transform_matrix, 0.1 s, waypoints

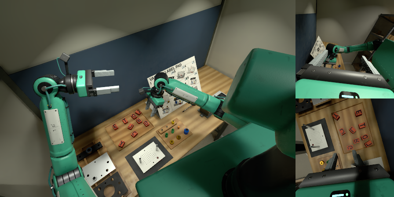R 559 -61 1016, -4 34 -94, 100 8 -1, 50. L 518 105 1343, -13 -98 -16, -98 11 14, 110. Camera 78 161 1696, 62 -27 -73, -43 -90 -2
right matrix: -0.069 0.997 -0.037 0.559 0.939 0.077 0.336 -0.061 0.338 -0.011 -0.941 1.016; gripper: 0.050
left matrix: 0.120 -0.984 -0.133 0.518 -0.174 0.111 -0.979 0.105 0.977 0.140 -0.158 1.343; gripper: 0.110

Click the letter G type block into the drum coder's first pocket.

right matrix: -0.130 0.991 -0.038 0.573 0.950 0.136 0.280 -0.037 0.282 0.000 -0.959 0.955
left matrix: 0.120 -0.984 -0.134 0.518 -0.175 0.112 -0.978 0.104 0.977 0.140 -0.159 1.343
